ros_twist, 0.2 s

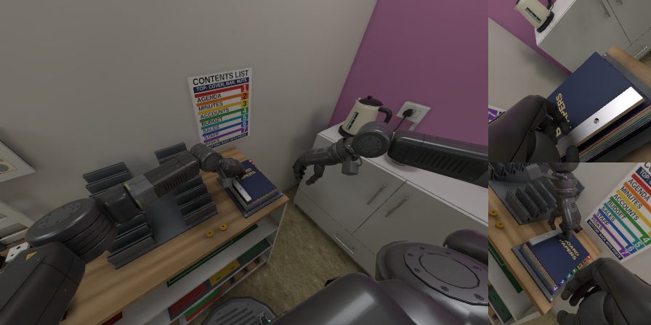R 323 -371 173, 0 0 -100, 86 50 0, 13, tips 15 33 124, 21 61 125, 4 61 126, -13 61 121, -27 63 109. L 498 -185 65, 14 2 -99, -20 98 -1, 7, tips 18 -31 107, 18 -62 108, 6 -45 63, -10 -42 56, -22 -42 51. Base. Camera 76 -38 578, 67 -31 -67, -41 -91 1

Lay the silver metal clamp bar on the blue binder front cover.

right_twist: {linear: {x: 0.000, y: 0.000, z: 0.000}, angular: {x: 0.00, y: 0.00, z: 0.00}}
right_gripper: {position: 0.013}
right_thumb: {thumb_x: 0.000, thumb_y: 0.000, thumb_z: 0.000}
right_index: {index_x: 0.000, index_y: 0.000, index_z: 0.000}
right_middle: {middle_x: 0.000, middle_y: 0.000, middle_z: 0.000}
right_ring: {ring_x: 0.000, ring_y: 0.000, ring_z: 0.000}
right_little: {little_x: 0.000, little_y: 0.000, little_z: 0.000}
left_twist: {linear: {x: 0.000, y: 0.002, z: -0.017}, angular: {x: 0.00, y: 0.00, z: 0.00}}
left_gripper: {position: 0.000}
left_thumb: {thumb_x: 0.000, thumb_y: 0.000, thumb_z: 0.000}
left_index: {index_x: 0.000, index_y: 0.000, index_z: 0.000}
left_middle: {middle_x: 0.000, middle_y: 0.000, middle_z: 0.000}
left_ring: {ring_x: 0.000, ring_y: 0.000, ring_z: 0.000}
left_little: {little_x: 0.000, little_y: 0.000, little_z: 0.000}
cmd_vel: {linear: {x: 0.000, y: 0.000}, angular: {z: 0.00}}
